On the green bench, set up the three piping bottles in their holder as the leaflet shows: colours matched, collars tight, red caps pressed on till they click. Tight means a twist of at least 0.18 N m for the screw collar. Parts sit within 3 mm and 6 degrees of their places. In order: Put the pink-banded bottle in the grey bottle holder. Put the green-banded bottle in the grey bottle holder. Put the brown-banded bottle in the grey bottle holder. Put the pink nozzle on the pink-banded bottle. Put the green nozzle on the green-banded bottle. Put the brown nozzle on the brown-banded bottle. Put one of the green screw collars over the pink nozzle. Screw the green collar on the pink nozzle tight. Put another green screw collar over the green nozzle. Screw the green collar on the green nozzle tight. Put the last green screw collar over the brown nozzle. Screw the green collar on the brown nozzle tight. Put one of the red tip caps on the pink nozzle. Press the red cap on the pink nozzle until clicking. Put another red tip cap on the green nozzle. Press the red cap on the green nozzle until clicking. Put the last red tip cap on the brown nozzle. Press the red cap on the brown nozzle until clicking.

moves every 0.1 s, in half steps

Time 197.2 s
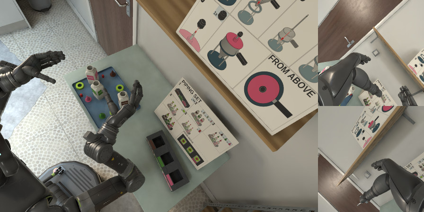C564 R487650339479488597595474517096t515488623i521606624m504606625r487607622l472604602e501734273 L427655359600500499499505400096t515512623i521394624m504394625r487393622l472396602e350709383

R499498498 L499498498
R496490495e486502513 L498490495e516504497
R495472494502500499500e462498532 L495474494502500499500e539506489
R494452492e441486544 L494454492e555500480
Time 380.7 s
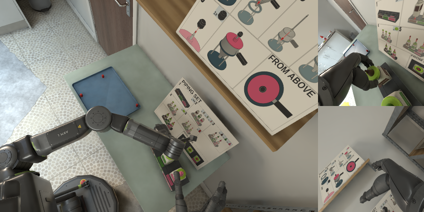C564 R545633263520489597594474478096t515488623i521606624m504606625r487607622l472604602e513724220 L535733322500600500534500406043t515484625i524426626m506426626r490460566l479461559e468680320

Lt501484497i499506498m500505498r500500497l500500498
Lt502476495i499509498m500508497
L497498499500506500500t502478495r500500497l501500497
L498498501500544500500t502478495i499512498m499511497r500500497
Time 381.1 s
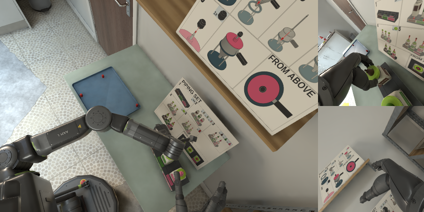C564 R545633263520489597594474478096t515488623i521606624m504606625r487607622l472604602e513724220 L535733322500600500531500405040t515481624i524425625m507425625r490460563l479461557e467680320

L496498502500584500500r500500497l501499498
L496498502499612498500r500500497l500500498e435478590
L496498502497616499500
L496498502498618501500r500499497l500500498e425488582
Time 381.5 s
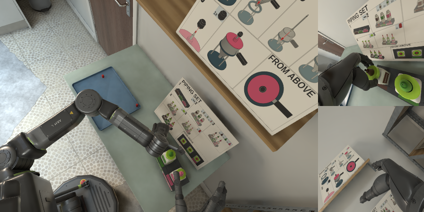C564 R545633263520489597594474478096t515488623i521606624m504606625r487607622l472604602e513724220 L534733323500600500461500408040t516481624i524425625m506426625r491460559l479461554e457677335

L498498501500618500500
L497498499499618498500
L498498501497616499500t500478495r499499498l500499498e432520559
L498498501497608499500
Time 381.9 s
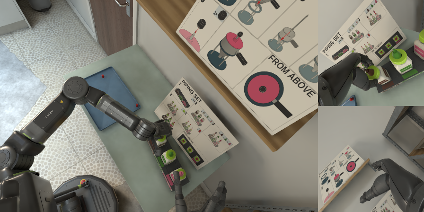C564 R545633263520489597594474478096t515488623i521606624m504606625r487607622l472604602e513724220 L534733323499600500407499463040t516481624i524425625m506426625r490459557l479460552e442678348

L500498500499600498500e460514529
L500498500499594498500r500498499l500499499
L501498502497592499500
L501498502498590501500
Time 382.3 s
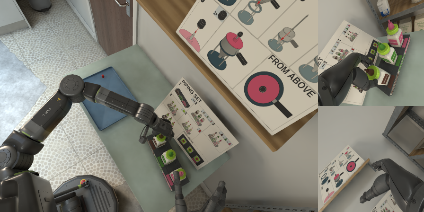C564 R545633263520489597594474478096t515488623i521606624m504606625r487607622l472604602e513724220 L534733323499600500403499524040t515481624i524426625m506426625r490457556l478458551e437682353

L503498501500594500500e530562489
L501498497500600500500
L499500498499604498500
L499496498499606498500
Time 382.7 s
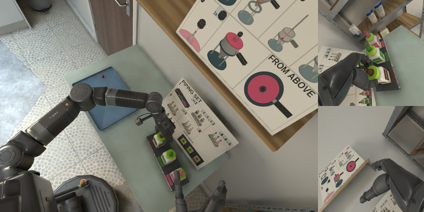C564 R545633263520489597594474478096t515488623i521606624m504606625r487607622l472604602e513724220 L535733323500600500438500579040t515481624i524426625m506426625r490457556l478458551e444692349

L500498496499602498500
L500498496500590500500
L498498496501568502500
L498498495503536501500
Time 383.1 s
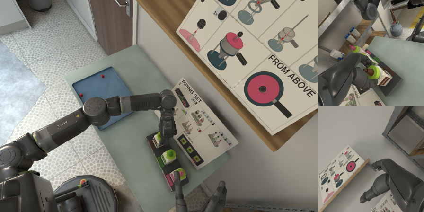C564 R545633263520489597594474478096t515488623i521606624m504606625r487607622l472604602e513724220 L535733323500600499487501599040t515481624i524426625m506426625r490457556l478458551e460692333

hold
L496498500502502499500
hold
hold
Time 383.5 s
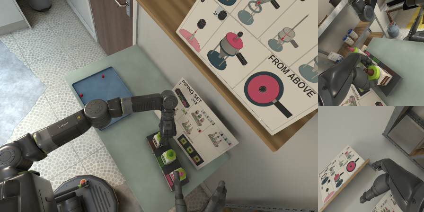C564 R545633263520489597594474478096t515488623i521606624m504606625r487607622l472604602e513724220 L535734323500600500490500599040t515481624i524426625m506426625r490457556l478458551e462692331

hold
Lt501483496i498510498m500508498
Lt500493499i499504499m500503499
L497496497t500501500i500499500m500499500
L497496499500496500500t500501500
L497498499500476500500t500501500i501498500m500498500
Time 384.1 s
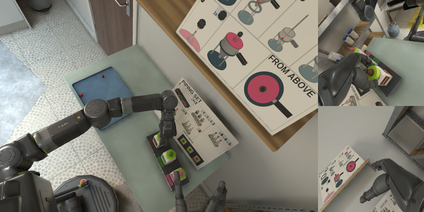C564 R545633263520489597594474478096t515488623i521606624m504606625r487607622l472604602e513724220 L535733323500600500488500599044t515484624i524424625m506425625r490457556l478458551e462692331

L497498499500450500500t500501500i500498500m500498500e446508566
L496498500500434500500t500504500i500495500m500495500r500501501l500500501
L494496501500420500500r500502504l500501504
L496498500500406500500l501503504
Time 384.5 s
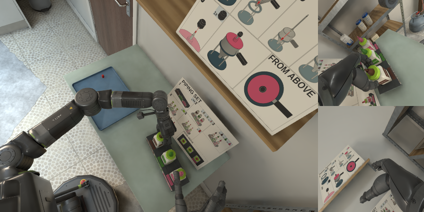C564 R545633263520489597594474478096t515488623i521606624m504606625r487607622l472604602e513724220 L535733323499600501445499583052t515487624i524419625m506420625r490459558l478459553e450693344

L497498497499398498500t500501500r500501507l500501504e425482558
L498498496499398498500r500501505l500500503
L498496496499404498500r500500504l500500503
L498496496499406498500r500500502
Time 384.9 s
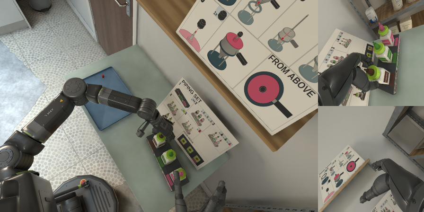C564 R545633263520489597594474478096t515488623i521606624m504606625r487607622l472604602e513724220 L534734323499600500405499532053t515488624i524419625m506419625r490459564l478460557e438688353

L498496496499408498500r500500502l501500502
L498498496500404500500
L498498496500400500500
L498498496500394500500l500501501
